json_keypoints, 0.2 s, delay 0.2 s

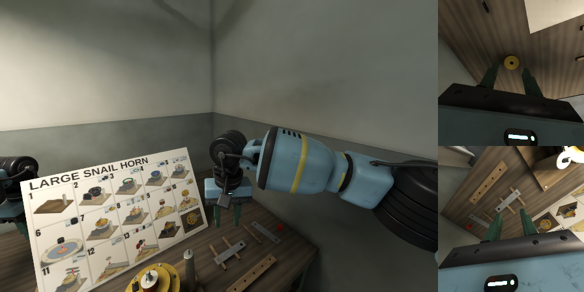R 539 -21 142, 1 1 -100, -9 100 1, 38. L 593 565 59, -1 1 -100, -100 -4 1, 50. Base. Camera 218 0 471, 94 0 -34, 0 -100 0
{"right": {"points": [538.6, -21.4, 261.7, 542.0, -49.6, 141.5, 536.5, 8.1, 141.9]}, "left": {"points": [594.3, 563.7, 179.1, 558.0, 563.3, 59.5, 627.9, 566.0, 58.7]}, "base": [0.0, 0.0, 0.000]}

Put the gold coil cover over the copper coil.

{"right": {"points": [538.5, -21.6, 261.7, 541.9, -49.7, 141.5, 536.4, 8.0, 141.9]}, "left": {"points": [593.1, 563.5, 166.2, 557.1, 563.2, 46.5, 627.0, 566.0, 45.9]}, "base": [0.1, 0.0, 0.000]}
